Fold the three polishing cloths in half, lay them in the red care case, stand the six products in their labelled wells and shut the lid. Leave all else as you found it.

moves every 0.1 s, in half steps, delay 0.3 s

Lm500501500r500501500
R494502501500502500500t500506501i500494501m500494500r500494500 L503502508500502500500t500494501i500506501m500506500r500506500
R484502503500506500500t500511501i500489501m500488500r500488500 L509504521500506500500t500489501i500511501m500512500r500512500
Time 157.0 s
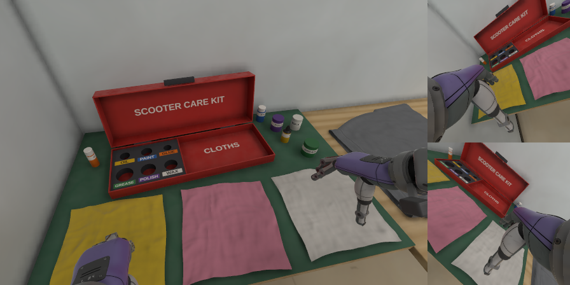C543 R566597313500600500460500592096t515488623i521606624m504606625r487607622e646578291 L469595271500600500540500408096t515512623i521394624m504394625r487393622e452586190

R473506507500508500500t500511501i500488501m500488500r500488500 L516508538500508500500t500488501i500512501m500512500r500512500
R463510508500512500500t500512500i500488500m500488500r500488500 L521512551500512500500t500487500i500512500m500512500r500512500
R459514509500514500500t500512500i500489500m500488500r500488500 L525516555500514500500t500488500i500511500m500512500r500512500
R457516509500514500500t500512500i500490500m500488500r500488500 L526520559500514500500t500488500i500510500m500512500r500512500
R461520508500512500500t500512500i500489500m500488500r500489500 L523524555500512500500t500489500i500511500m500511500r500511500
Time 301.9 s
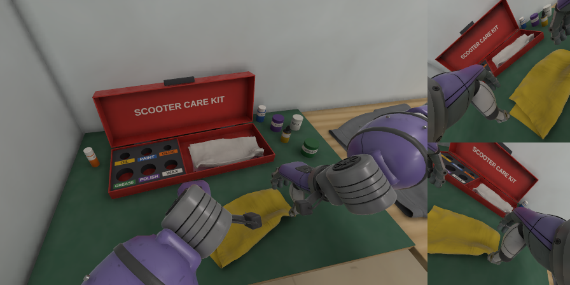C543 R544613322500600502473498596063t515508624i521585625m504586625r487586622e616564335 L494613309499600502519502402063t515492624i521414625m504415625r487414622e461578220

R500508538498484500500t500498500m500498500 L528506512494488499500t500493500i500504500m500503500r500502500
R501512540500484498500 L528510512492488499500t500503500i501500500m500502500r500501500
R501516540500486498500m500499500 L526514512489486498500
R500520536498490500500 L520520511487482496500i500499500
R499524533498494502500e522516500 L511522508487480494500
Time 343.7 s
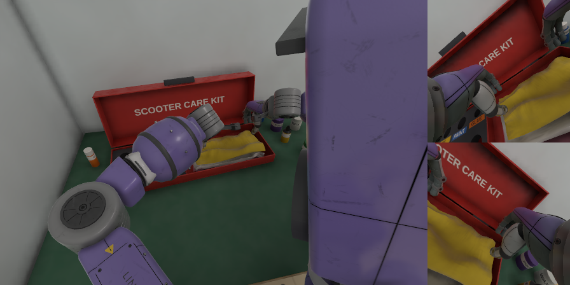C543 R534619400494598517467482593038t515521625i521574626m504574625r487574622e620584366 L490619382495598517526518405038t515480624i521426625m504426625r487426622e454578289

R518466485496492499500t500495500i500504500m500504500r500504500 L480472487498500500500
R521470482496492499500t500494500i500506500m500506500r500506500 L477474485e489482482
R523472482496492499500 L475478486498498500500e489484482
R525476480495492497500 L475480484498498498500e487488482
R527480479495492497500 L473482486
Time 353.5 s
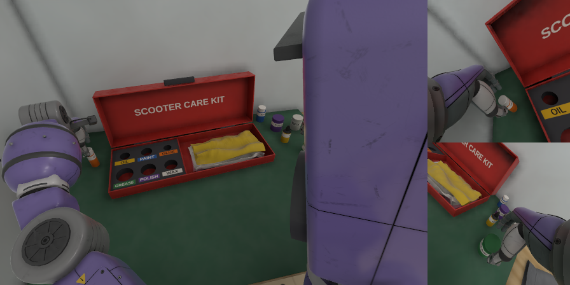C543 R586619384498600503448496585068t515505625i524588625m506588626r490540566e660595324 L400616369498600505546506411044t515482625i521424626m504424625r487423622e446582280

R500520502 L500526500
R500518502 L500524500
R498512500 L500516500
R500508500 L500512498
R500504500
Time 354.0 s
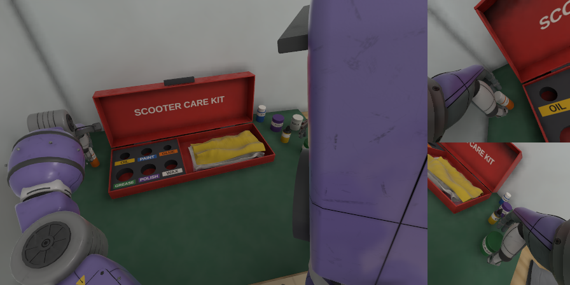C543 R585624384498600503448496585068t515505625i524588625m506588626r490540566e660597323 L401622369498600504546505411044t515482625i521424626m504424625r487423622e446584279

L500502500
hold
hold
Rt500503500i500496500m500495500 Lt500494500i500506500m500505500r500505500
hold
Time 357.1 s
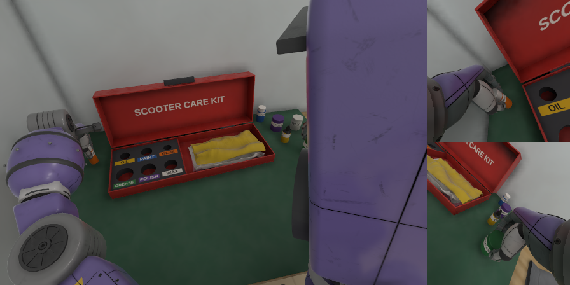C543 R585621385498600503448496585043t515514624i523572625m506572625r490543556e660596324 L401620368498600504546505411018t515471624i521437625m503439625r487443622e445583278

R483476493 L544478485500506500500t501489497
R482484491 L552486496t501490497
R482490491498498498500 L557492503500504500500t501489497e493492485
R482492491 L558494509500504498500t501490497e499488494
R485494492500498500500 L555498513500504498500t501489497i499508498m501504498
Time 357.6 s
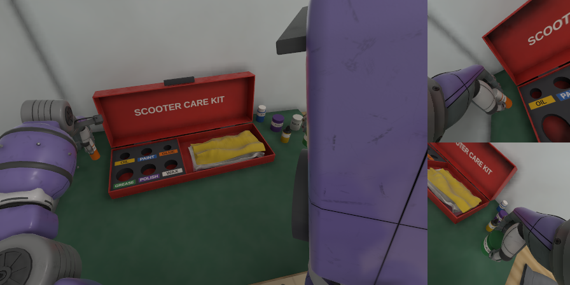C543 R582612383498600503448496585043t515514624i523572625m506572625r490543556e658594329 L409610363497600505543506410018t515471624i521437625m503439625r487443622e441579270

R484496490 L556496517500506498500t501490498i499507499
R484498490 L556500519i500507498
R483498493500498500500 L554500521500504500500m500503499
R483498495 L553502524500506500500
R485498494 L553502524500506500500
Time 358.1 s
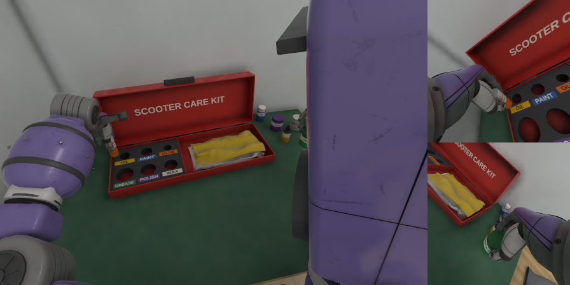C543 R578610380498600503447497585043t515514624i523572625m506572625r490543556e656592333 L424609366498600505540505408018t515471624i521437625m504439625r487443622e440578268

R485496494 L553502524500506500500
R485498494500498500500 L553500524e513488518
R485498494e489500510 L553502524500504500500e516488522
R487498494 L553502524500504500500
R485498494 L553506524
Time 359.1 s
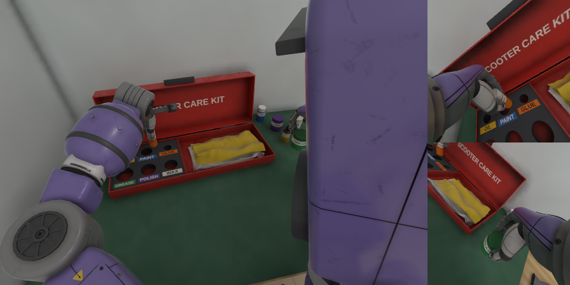C543 R569609378498600503446497584043t515514624i523572625m506572625r490543556e652590339 L452610379498600505534505406018t515471624i521437625m504439625r487443622e447576279

R489500496 L517522507
L507518503
hold
hold
hold
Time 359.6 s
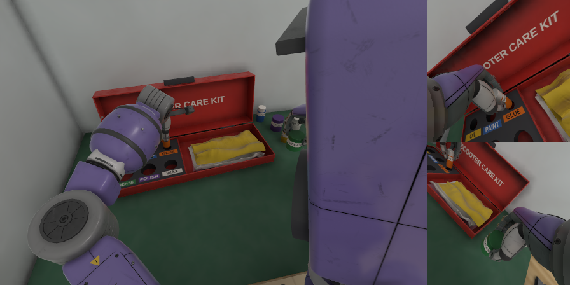C543 R565610376498600503445497584043t515514624i523572625m506572625r490543556e650588343 L460615383498600505534505406018t515471624i521437625m504439625r487443622e450578285

L498500498
L498504498
L500508500
L500510500
L500512500
L500512500e500498500
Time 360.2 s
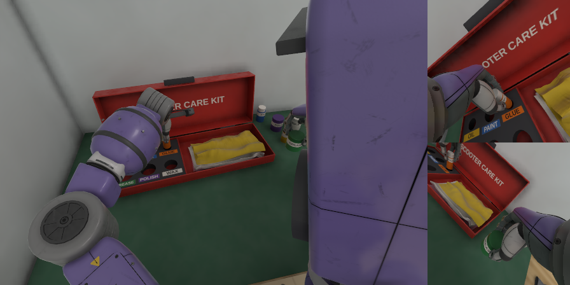C543 R565610376498600503445497584043t515514624i523572625m506572625r490543556e650588343 L460617383498600505533505406018t515471624i521437625m504439625r487443622e450579285

L500512500
L500510500
L500512498
L500510500
L500512500
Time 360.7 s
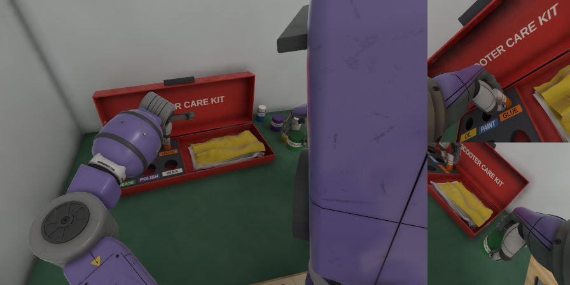C543 R565610376498600503445497584043t515514624i523572625m506572625r490543556e650588343 L460620383498600505534505406018t515471624i521437625m504439625r487443622e450579285

L502512500
L502512500
L500512500
L500510500
hold
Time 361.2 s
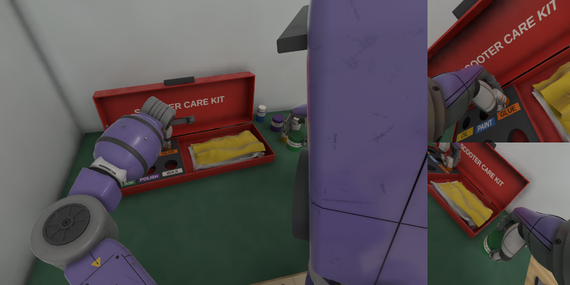C543 R565610376498600503445497584043t515514624i523572625m506572625r490543556e650588343 L460623383498600505533505406018t515471624i521437625m504439625r487443622e450581284

Lt502488497i499508498
L500500500t502486496i499509497m501504498
Lt502485496
hold
hold
Lt502486496
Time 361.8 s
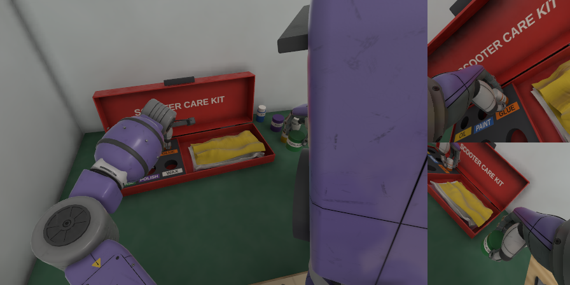C543 R565610376498600503445497584043t515514624i523572625m506572625r490543556e650588343 L460624383498600505533505406018t515471624i521437625m504439625r487443622e450582284

hold
Lt501491497i500506498m500503499
Lt500498500i500501500m500501500
Lt500501500i500499500m500499500r500499500
Lt500501500i500499500m500498500r500498500
Lt500502500i500498500m500498500r500497500
Lt500502500i500497500m500497500r500497500
Lt500506500i500493500m500492500r500491500
Lt500509500i500490500m500488500r500487500
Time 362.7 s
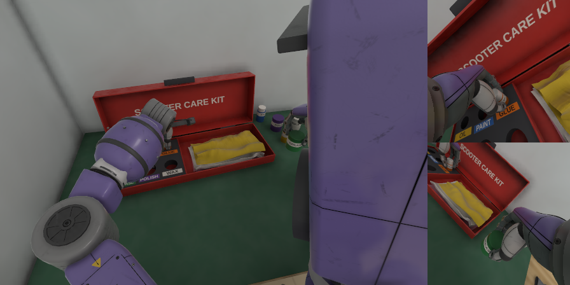C543 R565610376498600503445497584043t515514624i523572625m506572625r490543556e650588343 L460624383498600505533505406022t515473624i521435625m504437625r487441622e450582284

Lr500489500
Lr500491500
hold
hold
hold
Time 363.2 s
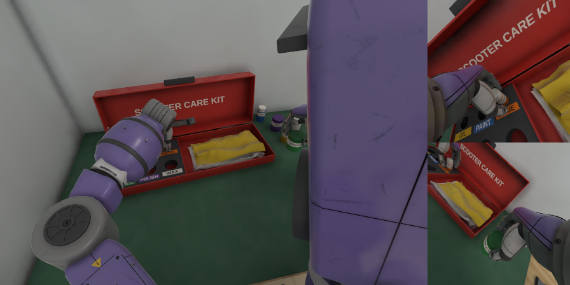C543 R565610376498600503445497584043t515514624i523572625m506572625r490543556e650588343 L460624383498600505533505406042t514482624i521425625m504425625r487427622e450582284

hold
R496500499 L500484500
R489500496 L500466498
R476498492 L499448496
R466498487500498500500 L501442492
R451498486500496500500 L501442480
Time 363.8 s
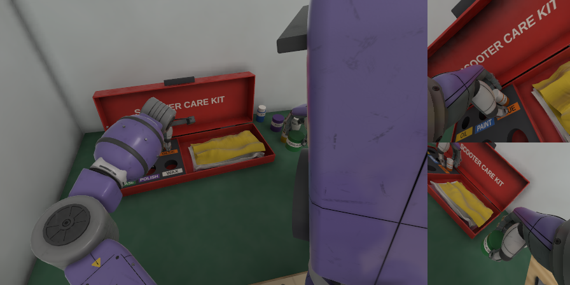C543 R565610376498600503446497584043t515514624i523572625m506572625r490543556e650588343 L460623383498600505534505406043t514483624i521424625m504424625r487423622e450581284

R441498485500494502500 L498448464
R439498488500494502500 L488462449
R444496493500494500500 L476474443500498500500e469484446
R451496498 L470484440500496500500e468488442
R456498501500496500500 L468488440500496500500e470496442
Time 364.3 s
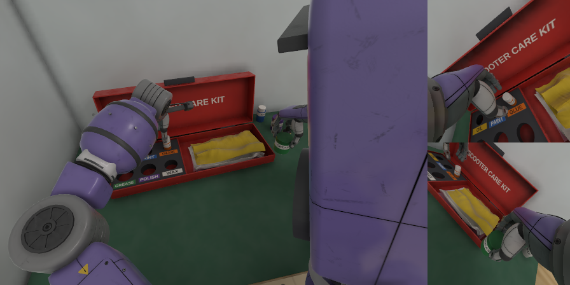C543 R553609373498600503443497582043t515514624i523572625m506572625r490543556e642585351 L460608377498600505533506406043t514483624i521424625m504424625r487423622e448575281

R460498503 L466490441500496500500e472502440
R462498502500496500500 L466492441500496500500e476500441
R460498503 L466494439500496500500
R458500501500496502500 L466496441500496500500
R451500498 L468494438500496498500
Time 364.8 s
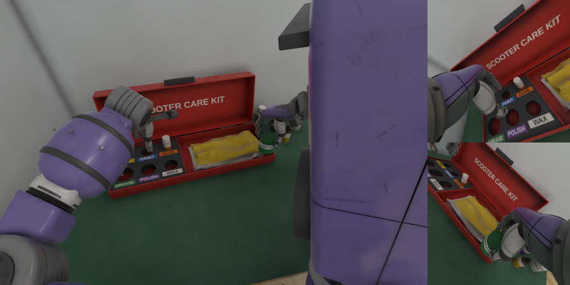C543 R541609373498600502440497580043t515514624i523572625m506572625r490543556e631581360 L452604361497600506536507407043t514483624i521424625m504424625r487423622e441573267

R447500497502496500500e447486523 L471496436500496498500
R444498495502496500500e445484521 L473496437500496500500
R442498491500496500500e442484520 L473496435
R441500489500496500500e444484517 L475498435500496500500
R440500490500496500500e440488516 L475498435
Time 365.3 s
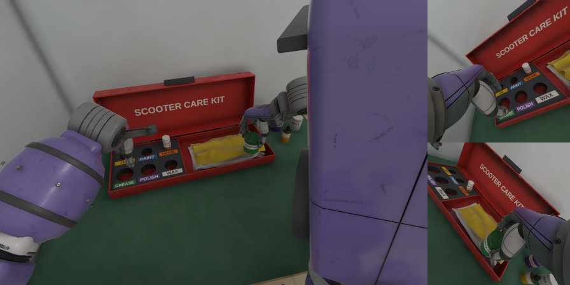C543 R529609372498600503437496578043t515514624i523572625m506572625r490543556e619579366 L444603345497600507540507409043t514483624i521424625m504424625r487423622e436575251

R438498490500496502500 L475498433500496500500
R435498486500496502500 L475498435
R435500486500494500500 L478500439500498500500
R433500487500494500500 L480498440500496500500
R431500487 L483498444
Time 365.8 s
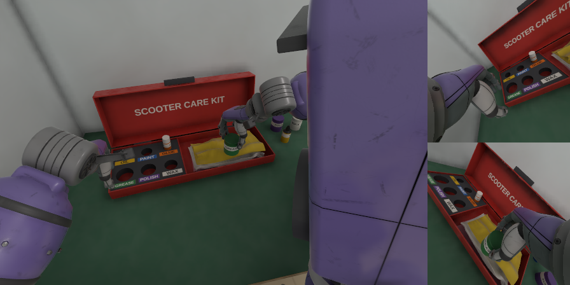C543 R513608370497600503435496576043t515514624i523572625m506572625r490543556e604575371 L437602328497600507543508410043t514483624i521424625m504424625r487423622e434577233

R431500485500496502500 L486498452500498500500
R433500485500494500500 L490500461500498500500
R433500487500494500500 L493500469
R431500487500494502500 L494500475500498500500
R433500485502492502500e441490487 L496500478
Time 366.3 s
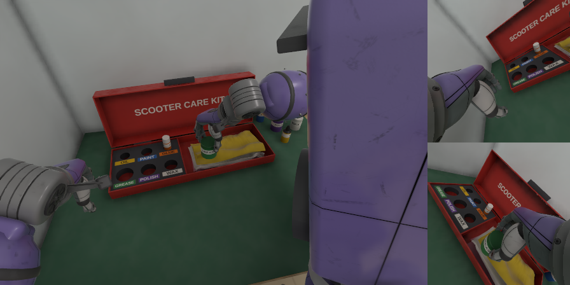C543 R495609366498600502431497573043t515514624i523572625m506572625r490543556e586574372 L432602314496600508545509411043t514483624i521424625m504424625r487423622e436580219

R435500484502492502500 L497500482
R433500485500492502500 L497500482
R431502487500492502500 L497500484500498500500
R433502487502492502500 L500500486
R433504485503494504500 L500500486
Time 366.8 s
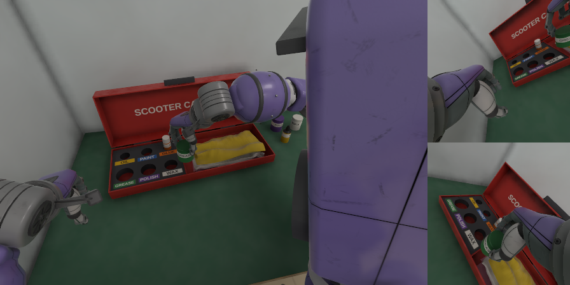C543 R477609362497600503427496568043t515514624i523572625m506572625r490543556e569572370 L431602308496600508546509412043t514483624i521424625m504424625r487423622e437582212

R432504483501494504500 L498500488
R435504484500496502500 L499500492
R433504487500496502500 L499500496
R431504487
R431506487 L500500498
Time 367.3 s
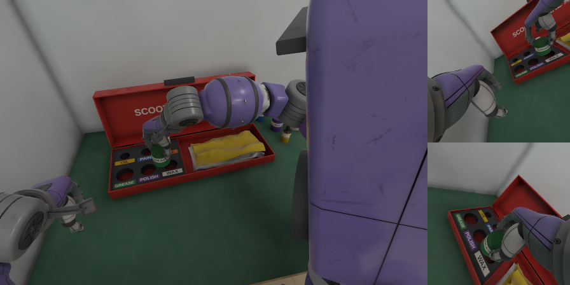C543 R459610359496600503423495563043t515514624i523572625m506572625r490543556e554573364 L430602304496600508547509412043t514483624i521424625m504424625r487423622e438582209

R433508487
R435510486
R439514488
R447518488
R466522493
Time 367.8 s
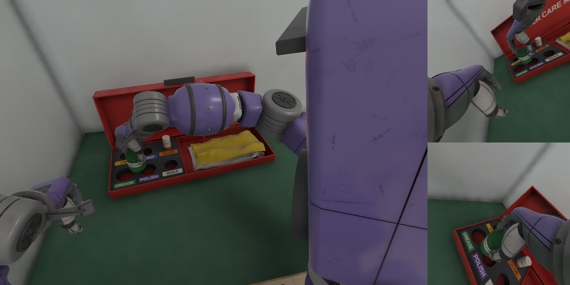C543 R441611355495600503422495562043t515514624i523572625m506572625r490543556e538574354 L430602304496600508547509412043t514483624i521424625m504424625r487423622e439583208

R485524496
R496516501
hold
hold
hold
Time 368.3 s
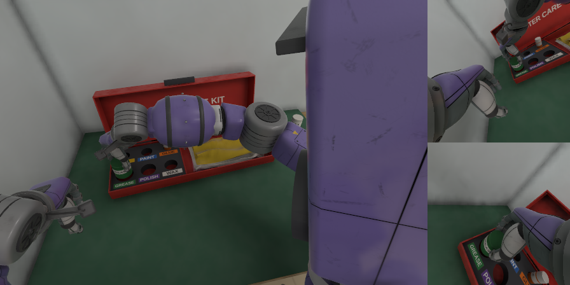C543 R432617353495600503422494562043t515514624i523572625m506572625r490543556e528577345 L430602304496600508547509412043t514483624i521424625m504424625r487423622e439583208

R500500500
R500504500
R500508500
R500510500
R500510500
R500512500
R500512500
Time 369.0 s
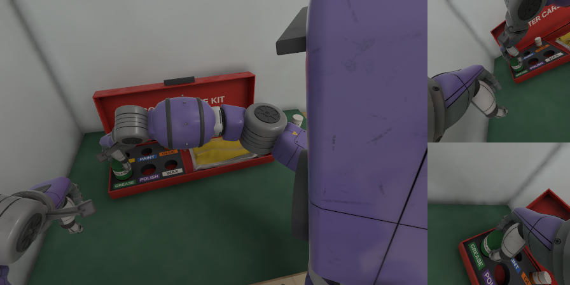C543 R431618353495600503422494562043t515514624i523572625m506572625r490543556e528578346 L430602304496600508547509412043t514483624i521424625m504424625r487423622e439583208

R500512500
R500510500
R500510500
R500510500
R500512500
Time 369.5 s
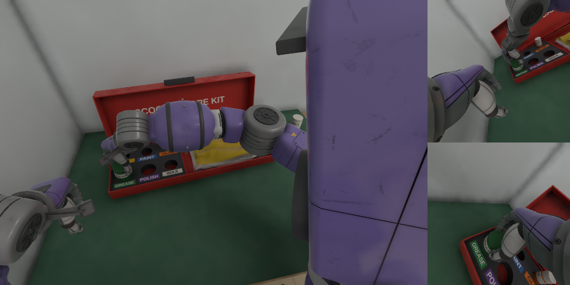C543 R431621353495600503422494562043t515514624i523572625m506572625r490543556e528580346 L430602304496600508547509412043t514483624i521424625m504424625r487423622e439583208

R502512500
R502512500
R500508500
hold
R500500500
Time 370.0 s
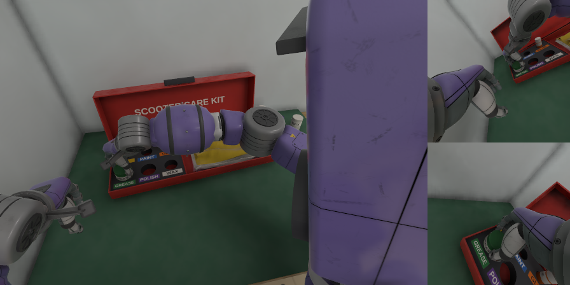C543 R432624353495600503422494562043t515514624i523572625m506572625r490543556e529581347 L430602304496600508547509412043t514483624i521424625m504424625r487423622e439583208

hold
R500500500
hold
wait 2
Rt500510499i499495499m500495499
Rt500501500i500499500m500499500
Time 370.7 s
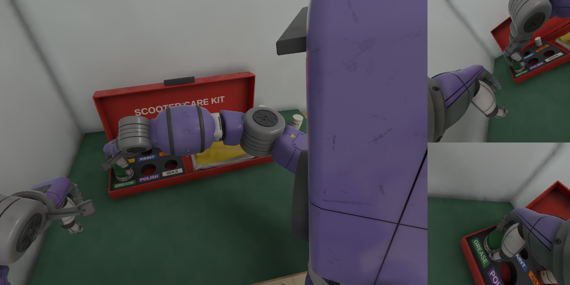C543 R432624353495600503422494562044t515513624i523572625m506572626r490543556e529581347 L430602304496600508547509412043t514483624i521424625m504424625r487423622e439583208

Rt500499500i500501500m500501500
Rt500499500i500502500m500502500
Rt500498500i500502500m500502500
Rt500498500i500503500m500502500
Rt500493500i500509500m500511500r500499504
Rt500495500i500510500r500499505
Rt500499500m500508499r500499505
Rr500499505
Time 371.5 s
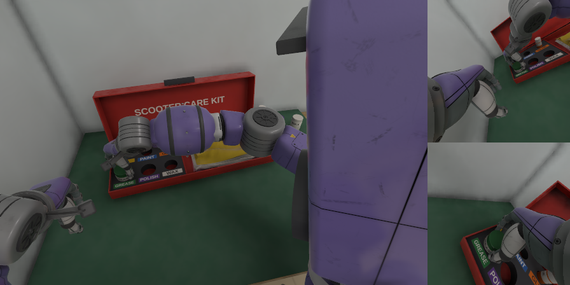C543 R432624353495600503422494562051t515510625i524577625m506576626r490542556e529581347 L430602304496600508547509412043t514483624i521424625m504424625r487423622e439583208

Rr500499505
hold
hold
R500482500
R500462500
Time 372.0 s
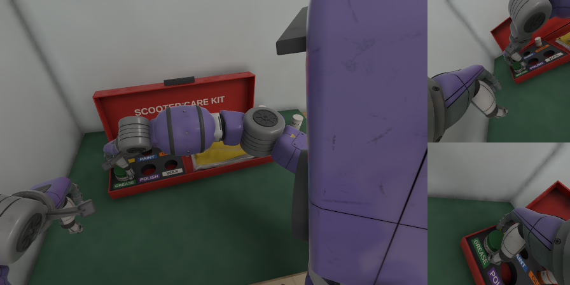C543 R432624353495600503422494562063t515508625i524585625m506586625r490540564e529581347 L430602304496600508547509412043t514483624i521424625m504424625r487423622e439583208

R506440499
R516432501t500502500i500497500m500497500
R540442508t500505500i500495500m500495500
R561462512m500495500
R576478518t500504500i500495500m500495500
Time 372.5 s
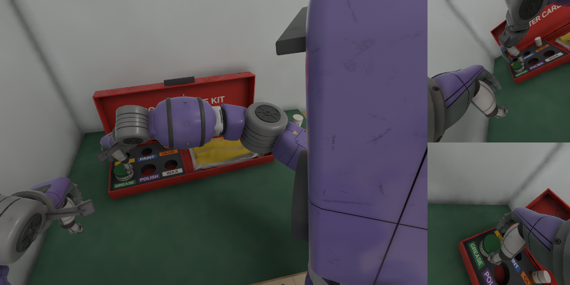C543 R432616353495600503422494562063t515508625i524585625m506586625r490540566e529578346 L430602304496600508547509412043t514483624i521424625m504424625r487423622e439583208

R580490517500502498500t500504500i500495500m500495500
R580494517t500504500
R578496520t500500499i500499500m500500501
R579498522500502500500t500505500i500497500m500498500
R579498522t500502500i500499500m500499500
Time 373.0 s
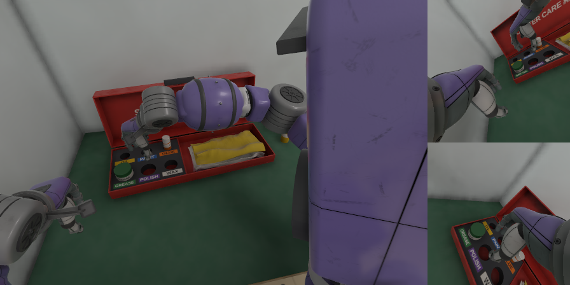C543 R450608357495600504423494563048t515515625i524577625m506577625r490540566e542572357 L430602304496600508547509412043t514483624i521424625m504424625r487423622e439583208

R581498521500502498500t500505500i500498500m500497499
R580498519500502498500t500499500i500501500m501500500
R579500522t500499500m500501500
R579498524
R577498524500502498500
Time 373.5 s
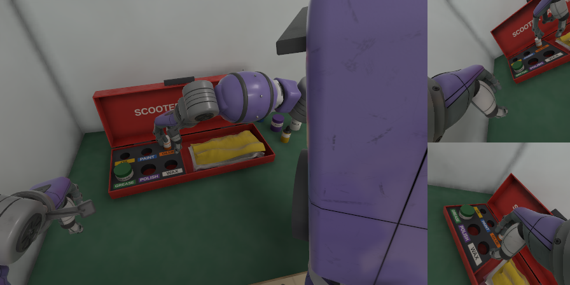C543 R470607362495600504423493564041t515519624i523575625m506575625r490540566e562572367 L430602304496600508547509412043t514483624i521424625m504424625r487423622e439583208

R577498524
R577498524500502500500
R577498526
R577498526500502500500
R579498525
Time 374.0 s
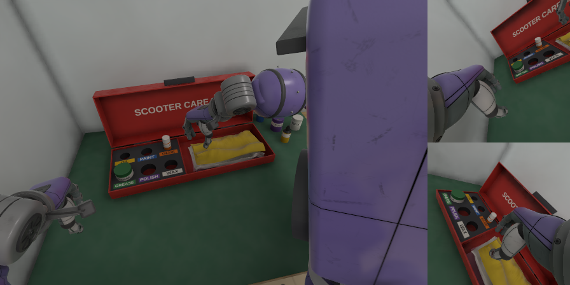C543 R491606368495600505424493565044t515518624i524576625m506577625r490540566e582573372 L430602304496600508547509412043t514483624i521424625m504424625r487423622e439583208

R577498524502502500500
R577498526502502500500
R578498528e582508478
R580498527500502500500
R578498528
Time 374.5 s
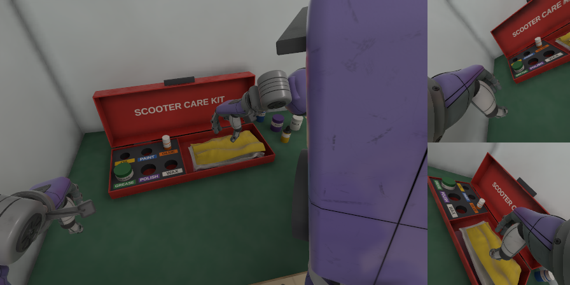C543 R511606375494600506426492566044t515518624i524576625m506577625r490540566e603577371 L430602304496600508547509412043t514483624i521424625m504424625r487423622e439583208

R576498528500502502500
R576498530
R576500528
R576500530502500500500
R573500535
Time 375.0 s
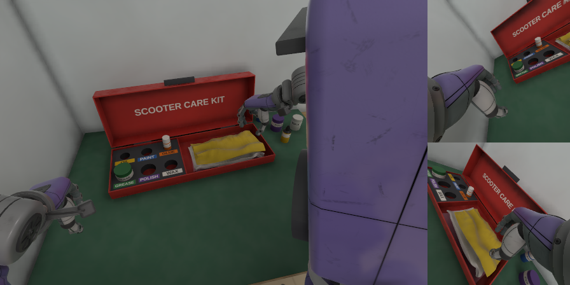C543 R532605382493600507427490567044t515518624i524576625m506577625r490540566e624581364 L430602304496600508547509412043t514483624i521424625m504424625r487423622e439583208

R573500537
R574502541500500502500
R572502541
R570504541
R558516535
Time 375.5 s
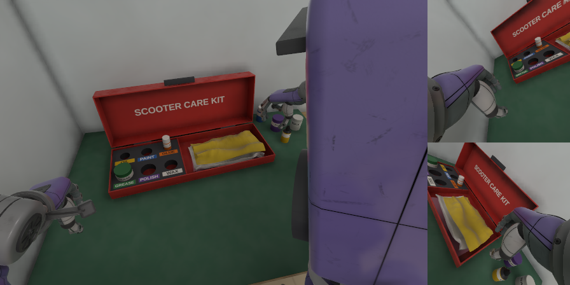C543 R551605391492599508427489567044t515518624i524576625m506577625r490540566e640585353 L430602304496600508547509412043t514483624i521424625m504424625r487423622e439583208

R547530527
R531534517502502500500
R520530511
R507518505
R502508502
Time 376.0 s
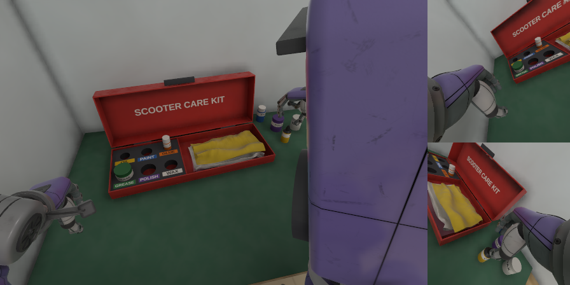C543 R567610400492599508427489567044t515518624i524576625m506577625r490540566e649588344 L430602304496600508547509412043t514483624i521424625m504424625r487423622e439583208

hold
hold
R500506500
R498516500500498500500
R498524500
R498530500
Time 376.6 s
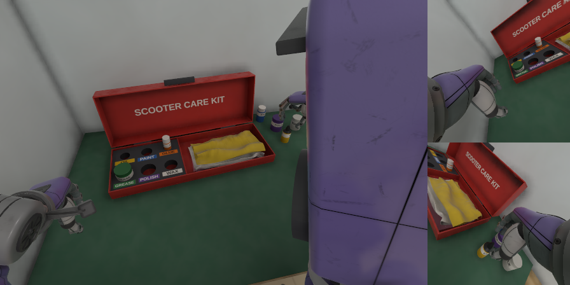C543 R568613401492599509427488568044t515518624i524576625m506577625r490540566e651588342 L430602304496600508547509412043t514483624i521424625m504424625r487423622e439583208

R498532500498500502500e504508497
R500534500
R500532502
R500530500
R500524500
